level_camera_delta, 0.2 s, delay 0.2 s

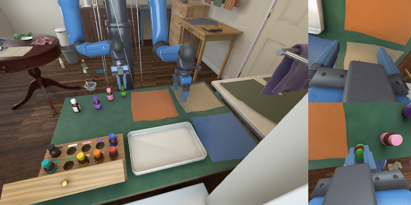R -172 496 684, 8 94 -33, -97 0 -25, 21. L 146 457 580, 0 100 0, -25 0 97, 94. Base. Camera 569, 2 67 74, 100 -3 0

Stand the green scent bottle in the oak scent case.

R500490500500500500479 L500500500 B500500500
